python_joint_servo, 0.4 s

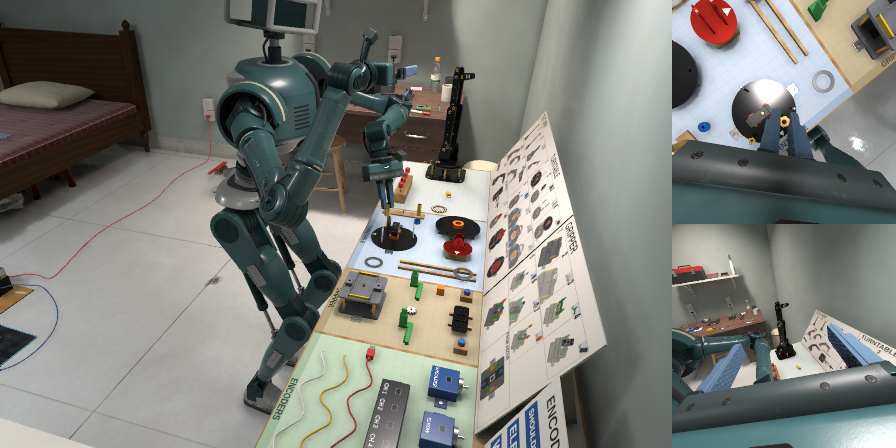R joints 55 48 -11 126 -72 58 -10, 381 -107 1293, 29 95 -7, 95 -29 9, 110. L joints 72 17 -87 112 -123 77 45, 390 -65 904, 26 -32 -91, -77 -64 0, 11. Torso joints 392. Base. Camera 602 -1325 1547, -24 84 -49, 96 29 2
right.servo_j([0.958, 0.841, -0.194, 2.196, -1.252, 1.015, -0.172])
right.gripper.move(0.110)
left.servo_j([1.265, 0.298, -1.518, 1.960, -2.152, 1.342, 0.789])
left.gripper.move(0.011)
torso.move(0.392)
base.move(0.000, 0.000, 0.000)

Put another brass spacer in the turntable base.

right.servo_j([0.957, 0.841, -0.194, 2.196, -1.251, 1.015, -0.173])
left.servo_j([1.245, 0.238, -1.546, 1.868, -2.122, 1.257, 0.609])
left.gripper.move(0.000)
